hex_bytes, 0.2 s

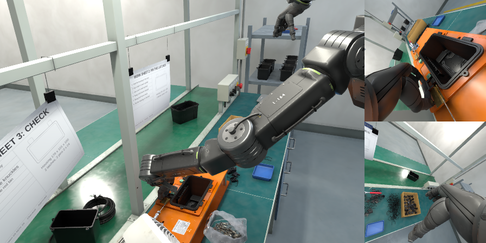R 370 157 1079, 0 100 0, -36 0 93, 81, tips 13 -10 103, 18 89 104, 3 90 105, -11 90 102, -24 88 86. L -80 638 788, -17 98 8, -43 0 -90, 10, tips 13 -23 91, 15 -54 92, 5 -38 54, -8 -35 49, -18 -35 44. Camera 1502, -1 41 91, 100 3 0

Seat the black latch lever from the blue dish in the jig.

7FD7FD7FF8008008000008008008008008008008008008008008008008008008007F57FE802800800800FFF800800800800800800800800800800800800800800800
